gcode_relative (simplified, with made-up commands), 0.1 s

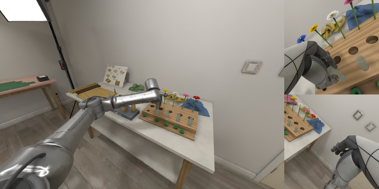R 413 -382 371, 0 0 -100, 100 0 0, 104, tips 9 -10 133, 25 112 135, 7 113 135, -11 113 131. L 754 137 109, 0 0 -100, -100 10 0, 13, tips 16 -34 134, 26 -64 135, 6 -64 135, -11 -47 60. Base. Head 21 27. Camera 141 31 522, 83 32 -45, 36 -93 0

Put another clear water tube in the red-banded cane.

T2 G91 G1 X0.0 Y8.0 Z20.4 A0.0 B0.0 C0.5 S0.2
